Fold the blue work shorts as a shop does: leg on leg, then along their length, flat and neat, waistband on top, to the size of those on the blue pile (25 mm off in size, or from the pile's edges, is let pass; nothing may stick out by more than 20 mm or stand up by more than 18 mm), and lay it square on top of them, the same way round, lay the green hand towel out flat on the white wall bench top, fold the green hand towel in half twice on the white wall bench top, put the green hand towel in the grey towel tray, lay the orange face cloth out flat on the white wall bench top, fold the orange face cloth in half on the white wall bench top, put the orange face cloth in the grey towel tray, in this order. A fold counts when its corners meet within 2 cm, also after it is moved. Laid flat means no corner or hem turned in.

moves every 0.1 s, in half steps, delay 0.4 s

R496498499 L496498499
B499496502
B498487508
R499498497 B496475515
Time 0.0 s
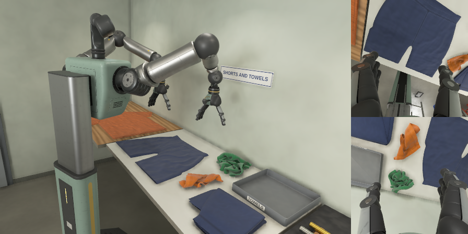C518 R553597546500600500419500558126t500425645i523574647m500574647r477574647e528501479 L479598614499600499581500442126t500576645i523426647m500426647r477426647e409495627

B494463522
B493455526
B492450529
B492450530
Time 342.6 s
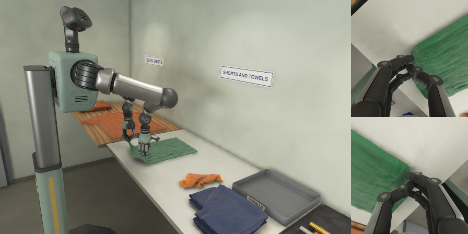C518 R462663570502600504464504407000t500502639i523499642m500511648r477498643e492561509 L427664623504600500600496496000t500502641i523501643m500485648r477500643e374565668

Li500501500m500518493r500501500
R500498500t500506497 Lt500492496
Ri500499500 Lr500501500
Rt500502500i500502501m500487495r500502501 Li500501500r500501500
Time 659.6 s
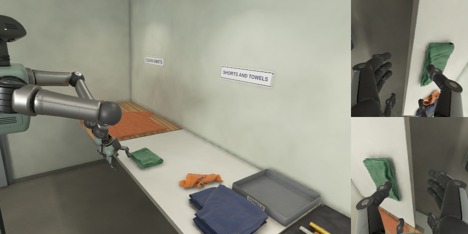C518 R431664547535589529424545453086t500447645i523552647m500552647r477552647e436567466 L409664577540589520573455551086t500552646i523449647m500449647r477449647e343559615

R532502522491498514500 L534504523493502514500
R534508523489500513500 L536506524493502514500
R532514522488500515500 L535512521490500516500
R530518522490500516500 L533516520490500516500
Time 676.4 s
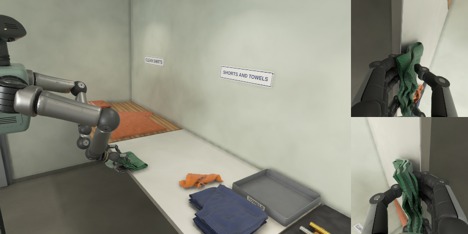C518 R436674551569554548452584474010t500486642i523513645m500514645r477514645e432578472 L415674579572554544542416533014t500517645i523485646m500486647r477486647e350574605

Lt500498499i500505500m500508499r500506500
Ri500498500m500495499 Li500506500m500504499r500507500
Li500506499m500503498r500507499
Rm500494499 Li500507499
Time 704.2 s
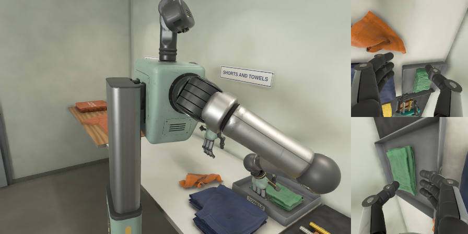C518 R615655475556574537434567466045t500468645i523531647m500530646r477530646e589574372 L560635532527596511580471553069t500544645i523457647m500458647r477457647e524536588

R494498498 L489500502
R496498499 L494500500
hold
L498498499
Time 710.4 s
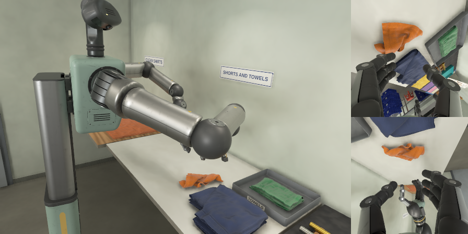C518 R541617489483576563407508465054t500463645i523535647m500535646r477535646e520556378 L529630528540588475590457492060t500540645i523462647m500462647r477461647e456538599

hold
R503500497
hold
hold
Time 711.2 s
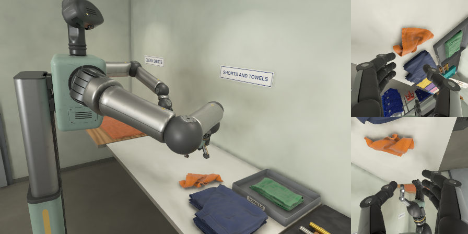C518 R526618494482576563407508464054t500463645i523535647m500535646r477535646e505556383 L513630533540589476590458494060t500540645i523462647m500462647r477461647e437538603

hold
hold
R496500501 L496500501
R496512501e503516503 L496512501e501516498
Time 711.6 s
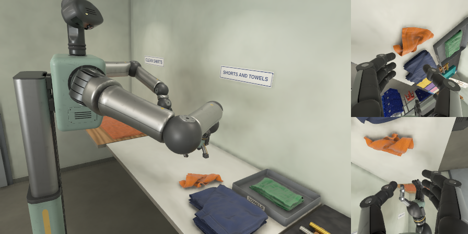C518 R525617494482576563407508464054t500463645i523535647m500535646r477535646e504556383 L512630533540588476590457494060t500540645i523462647m500462647r477461647e437538603

R496530501e502534505 L497530501e503534499
R498542499e502544505 L497544501e503544499
R500548500e502546505 L500548500e503548499
R497548501e502548505 L498548499e503550499
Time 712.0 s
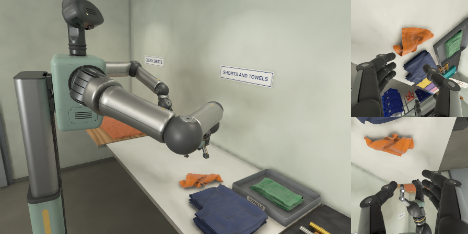C518 R525618494482576563407508464054t500463645i523535647m500535646r477535646e504557383 L512630533540588476590457494060t500540645i523462647m500462647r477461647e437539603

R497538501e502544505 L497538501e500542500
R496522501e503534503 L496522501e500530500
hold
hold
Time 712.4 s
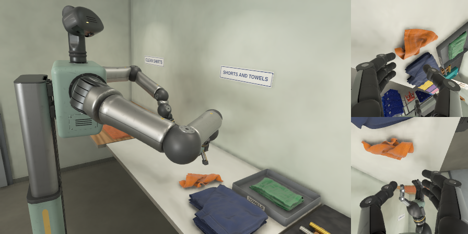C518 R525627494482576563407508464054t500463645i523535647m500535646r477535646e504564383 L512639533540588476590458494060t500540645i523462647m500462647r477461647e437547603

hold
L497502501
hold
hold
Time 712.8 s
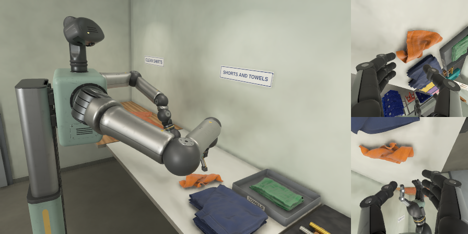C518 R525633494482576563407508464054t500463645i523535647m500535646r477535646e504571383 L512645533540588476590457494060t500540645i523462647m500462647r477461647e437553603

L497502501
L497508501499500497500
L499514502
L501520503497500497500
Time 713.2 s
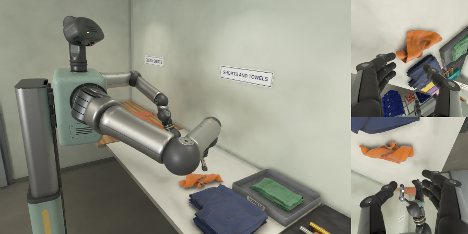C518 R525633494482576563407508464054t500463645i523535647m500535646r477535646e504571383 L512645533540588476590457494060t500540645i523462647m500462647r477461647e437553603

L503526503497498497500
L505532504496498494500
L509532503496498494500
L509534503496500494500
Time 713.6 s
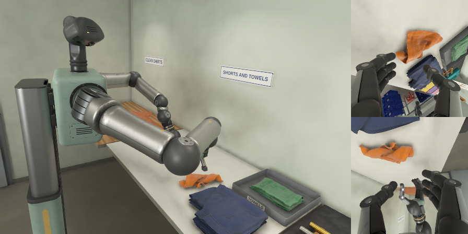C518 R525633494482576563407508464054t500463645i523535647m500535646r477535646e504571383 L512647533541588475590457494060t500540645i523462647m500462647r477461647e437555603

L510532502496500494500
L510530502496498494500
L510530502496498494500
L511532500498500495500
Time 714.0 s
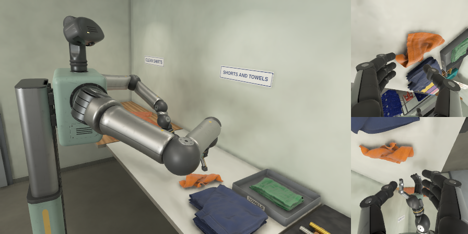C518 R525633494482576563407508464054t500463645i523535647m500535646r477535646e504571383 L515654534544586473588453496060t500540645i523462647m500462647r477461647e436562604

L513532500498500495500
L515530499498498495500
L518528498498498495500
L518526496
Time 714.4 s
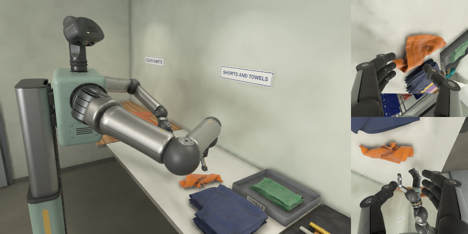C518 R525633494482576563407508464054t500463645i523535647m500535646r477535646e504571383 L517661534547583471587450498060t500540645i523462647m500462647r477461647e435567604

L516520497497500497500
L511516498
L506508500
L503504499501498498500
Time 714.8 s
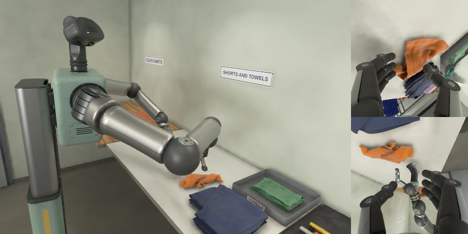C518 R525633494482576563407508464054t500463645i523535647m500535646r477535646e504571383 L522668533551581470585447500060t500540645i523462647m500462647r477461647e437573600

hold
hold
hold
hold
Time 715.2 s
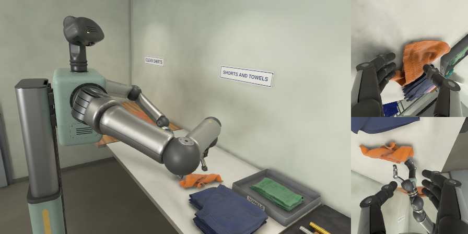C518 R525633494482576563407508464054t500463645i523535647m500535646r477535646e504571383 L525672533551580469584446501060t500540645i523462647m500462647r477461647e438576599

L503496497498500499500
L509496493e512496490
L512498491498502499500
R498500499 L512498491
L512498491
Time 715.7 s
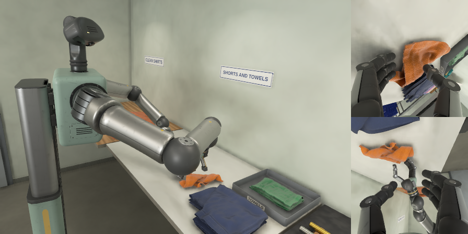C518 R525633494482576563407508464054t500463645i523535647m500535646r477535646e504571383 L525672533552580469584446501060t500540645i523462647m500462647r477461647e438576599

R497498501 L512498496r500501500
L511498498
L511498498t500499500i500501500r500502500
L511496498501498498500t500497500i500502500m500502500
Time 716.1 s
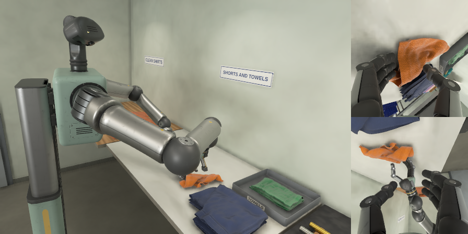C518 R525633494482576563407508464054t500463645i523535647m500535646r477535646e504571383 L528672531552579468584445501060t500540645i523462647m500462647r477461647e440575597

L510496497t500499500i500501500m500501500
L507498498501500498500t500498500i500501500m500501500r500501500
L507498498501500496500t500494500i500503500m500503500r500504500
L506496500t500499500i500501500m500501500r500501500
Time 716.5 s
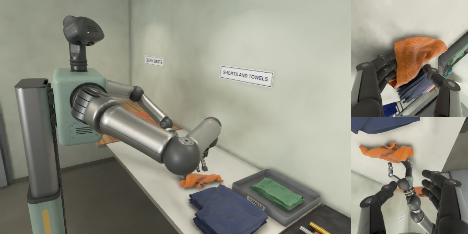C518 R525633494482576563407508464054t500463645i523535647m500535646r477535646e504571383 L531672530552579468584445501060t500539645i523462647m500462647r477462647e442576595

L504494501503498497500t500496500i500502500m500502500r500502500
L503490503504498495500t500499500r500502500
L503490503506500496500t500498500r500501500
L502490505506500494500t500494499i500503499m500503499r500503499
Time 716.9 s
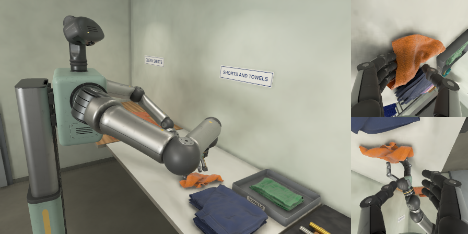C518 R525633494482576563407508464054t500463645i523535647m500535646r477535646e504571383 L533671529554578469583444501054t500536645i523464647m500464647r477465647e443576594

L501490504506498494500t500497500i500503500m500503500r500503500
L500490506506498494500t500499500i500501500m500501500r500501500
L501488504506500494500t500496500i500502500m500502500r500503500
L501490504508500495500t500498500i500502500m500502500
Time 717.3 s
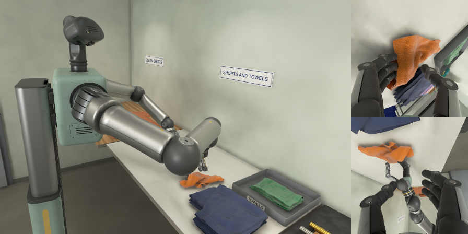C518 R525633494482576563407508464054t500463645i523535647m500535646r477535646e504571383 L535670530556578472581441500052t500535645i523465647m500465647r477466647e443575593

L498490506508498495500i500505500m500505500r500504500
L497492503506498496500t500499500i500501500m500501500r500501500
L497496503503500497500t500494499i500502500m500502500r500503500
Lt500499500i500502500m500502500r500502500
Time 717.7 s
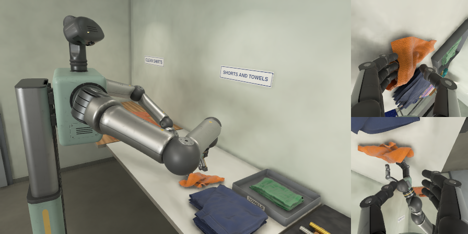C518 R525633494482576563407508464054t500463645i523535647m500535646r477535646e504571383 L535668531560576476578438497046t500531645i523467646m500468646r477468647e443575594

Lt500498500
Lt500502501
hold
hold
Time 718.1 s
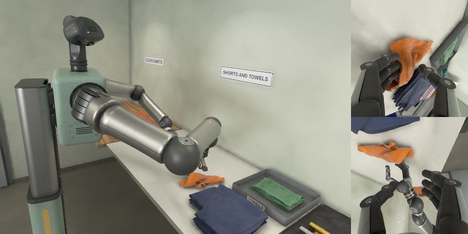C518 R525633494482576563407508464054t500463645i523535647m500535646r477535646e504571383 L535667532562576480577436495040t500528644i523470646m500470646r477471647e444574594

Lt500501500
hold
L493500502501500503500t500502500i500499500m500499500r500498500
L489502502501500509500
L487502500502500513500t500503500i500498500m500497500r500497500
L488502498502502513500i500498500
L493502495500502513500t500503500i500497500m500497500r500498500
L496502494498502512500r500498500
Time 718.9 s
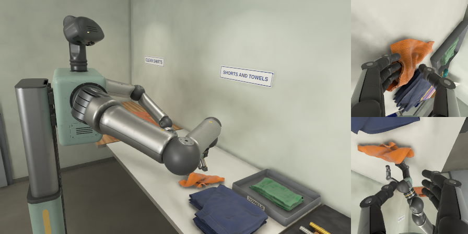C518 R525633494482576563407508464054t500463645i523535647m500535646r477535646e504571383 L534667532561577480578437495041t500530645i523471646m500472646r477472647e444574594

L496502494500502513500t500503500i500497500m500498500r500497500
L496504492500502513500m500498500r500498500
L498504487499502515500t500503500i500497500m500497500r500497500
L499504485500502513500i500498500m500498500r500498500
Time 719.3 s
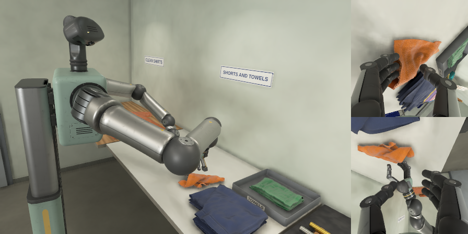C518 R525633494482576563407508464054t500463645i523535647m500535646r477535646e504571383 L533669531552583480584445494046t500533645i523469646m500469646r477469647e446572592

L501502485498502510500t500502500i500498500m500498500r500498500
L500504489498502510500
L500502489501502509500
L503502492501500509500
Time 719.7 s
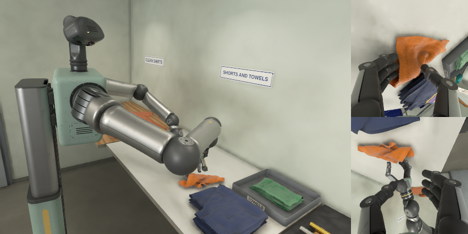C518 R525633494482576563407508464054t500463645i523535647m500535646r477535646e504571383 L533670529543587478589454493051t500535645i523466646m500467646r477466647e449571588

L508500495500500506500
L510502497500502506500
L510500497501502504500
L507500498501500503500
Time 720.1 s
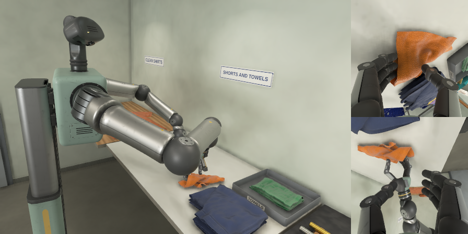C518 R525633494482576563407508464054t500463645i523535647m500535646r477535646e504571383 L533671526536591478592462492053t500536645i523465646m500465646r477465646e454571582

L503500499
hold
hold
hold
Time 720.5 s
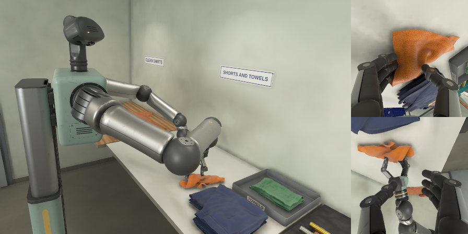C518 R525633494482576563407508464054t500463645i523535647m500535646r477535646e504571383 L536672525532592478593465491053t500536645i523465646m500465646r477465646e456571579

hold
L502500501503502510500
L504504499503504520500
L506504496503506522500
L503504497504504523500t500499500i500501500m500501500r500502500
L503504499505504521500t500497500r500501500
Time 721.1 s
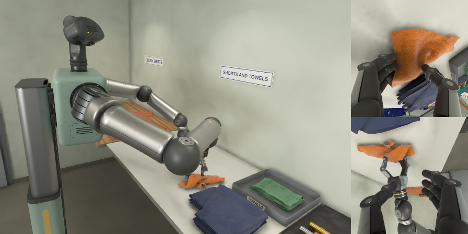C518 R525633494482576563407508464054t500463645i523535647m500535646r477535646e504571383 L536672525532592478593465491053t500536645i523465646m500465646r477465646e456571578

L503504499504504518500t500493499i500503500m500503500r500503500
L500500500502502511500t500488497i500506499m500506499r500506499
L496498501501500504500t500487497i500508499m500508499r500508499
Lt500488497i500508499m500508499r500508499
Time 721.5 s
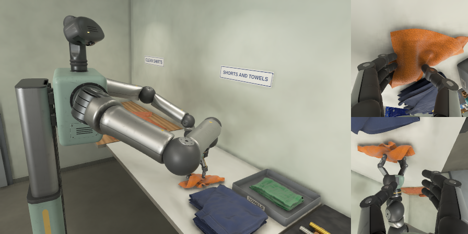C518 R525633494482576563407508464054t500463645i523535647m500535646r477535646e504571383 L537674524514597480598483487053t500536645i523465646m500465646r477466647e464570561

L490500503t500491498i500507499m500507499r500507499
Lt500492499i500506500m500506500r500506500
L494498500i500505500m500505500r500506500
L494498500t500494500i500505500m500505500r500505500
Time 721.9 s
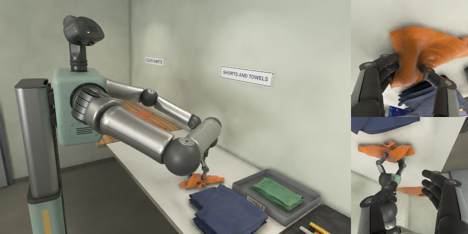C518 R525633494482576563407508464054t500463645i523535647m500535646r477535646e504571383 L538674524507598481598490485039t500527643i523470646m500470646r477470646e466571553

L493498502t500494499i500505499m500505499r500505499
L493498502t500494499i500505499m500505499r500505499
L493498502t500494498m500505499r500505499
L491500501t500494499i500503500m500505500r500505500
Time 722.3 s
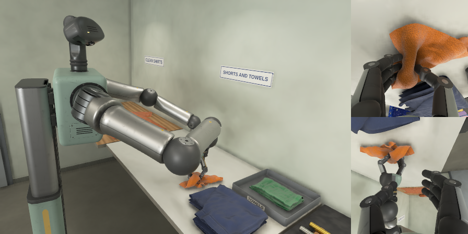C518 R525633494482576563407508464054t500463645i523535647m500535646r477535646e504571383 L537674524507598481598490485024t500519642i523478645m500477645r477477646e466571554

Li500503500
L493498502t500495499m500504500r500504500
L493498502t500494498i500503500m500505499r500505499
Li500503500m500505499
